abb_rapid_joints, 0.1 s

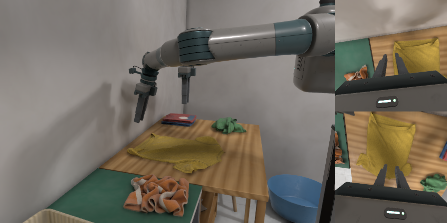R joints 85 20 -88 97 -95 91 -104, 600 -38 1010, 0 0 -100, 0 -100 0, 30. L joints 84 25 -95 77 -106 72 -125, 766 142 952, 25 -1 -97, -1 -100 0, 30. Torso joints 792. Base. Camera 334 1135 1254, 28 -93 -24, -96 -29 1
T_ROB_R: MoveAbsJ [85.0,20.2,-88.2,96.5,-95.0,90.7,-103.6], vmax, fine, tool0;
T_ROB_R: g_MoveTo 29.6;
T_ROB_L: MoveAbsJ [83.9,24.7,-95.4,77.0,-105.6,72.2,-124.6], vmax, fine, tool0;
T_ROB_L: g_MoveTo 29.8;
Set_torso [791.6];
Set_base [0.0,0.0,0.0];

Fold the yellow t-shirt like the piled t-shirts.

T_ROB_R: MoveAbsJ [84.7,20.2,-88.4,96.4,-95.3,90.4,-103.7], vmax, fine, tool0;
T_ROB_L: MoveAbsJ [83.7,24.5,-95.5,76.7,-105.7,71.9,-124.7], vmax, fine, tool0;
Set_torso [790.0];
Set_base [0.0,0.1,0.0];
